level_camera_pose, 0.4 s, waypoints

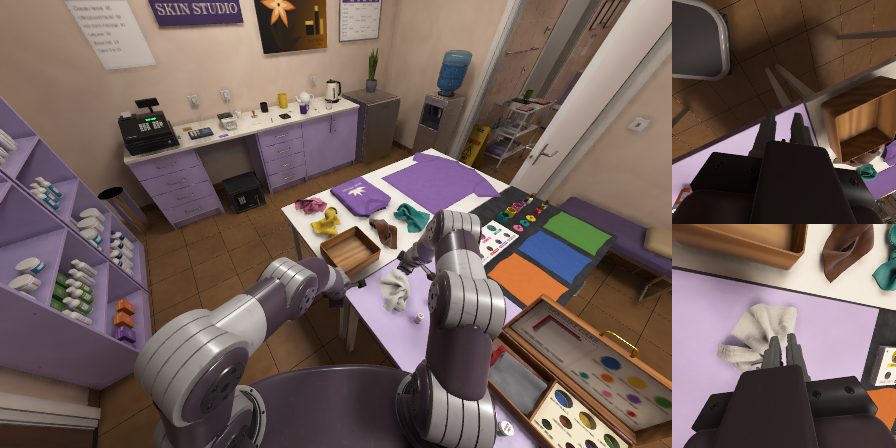R 279 796 542, -2 92 39, 59 -31 75, 11. L -3 798 398, -2 97 24, -3 -24 97, 24. Base. Camera 1757, 0 71 71, 100 0 0
R570699385498592539559469575011 L499699349498597524497476597024 B500500500

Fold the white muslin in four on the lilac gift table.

R570703385513596526530472591011 L499700350
